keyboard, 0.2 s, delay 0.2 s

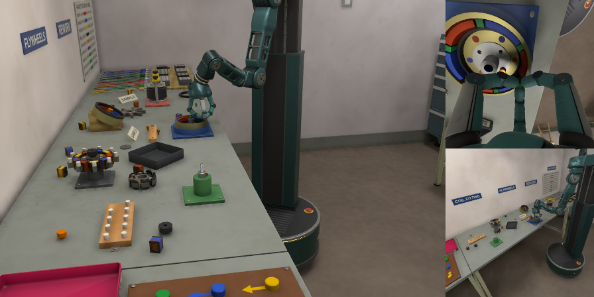R -87 481 1672, 10 99 -4, 94 -11 -34, 6, tips 0 -11 135, 10 6 135, -10 6 135. Base. Camera 1321, -1 34 94, 100 2 0

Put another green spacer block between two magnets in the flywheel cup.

> d1 f3 x6
